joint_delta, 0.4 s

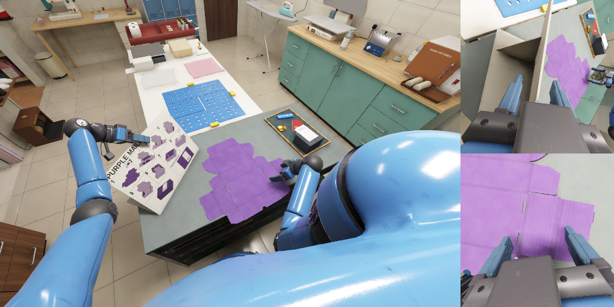R joints 51 0 105 29 -95 -69, 405 -443 52, 46 20 -87, 40 -92 0, 94. L joints 5 48 58 45 -98 -29, 716 110 243, 13 -69 -71, -60 -62 50, 50. Torso joints 760. Base. Camera 98 -31 817, 54 -25 -80, -42 -91 0

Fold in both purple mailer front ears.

R500499501500500500500 L528509539512448516510
